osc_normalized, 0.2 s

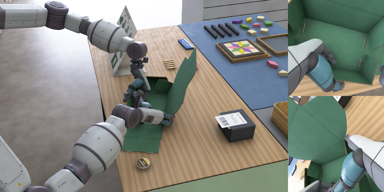R 750 -94 89, 39 89 -23, 69 -45 -56, 119, tips 21 -42 132, 30 158 132, 5 158 134. L 686 17 45, -72 -37 -59, -64 3 77, 38, tips 22 -17 153, 22 -96 154, 9 -54 93. Base. Camera 302 -1141 941, 29 76 -58, 92 -38 -4

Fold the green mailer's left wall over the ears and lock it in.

[-0.045, 0.064, -0.052, -0.158, -0.132, -0.032, -1.00, 0.000, 0.000, 0.000, 0.002, -0.004, 0.006, 0.000, 0.000, 0.000, 0.000, 0.000, 0.000, 0.000, 0.000, 0.000, 0.04, 0.000, 0.000, 0.000, 0.000, 0.000, 0.000, 0.000, 0.000, 0.000, 0.000, 0.000, 0.000]
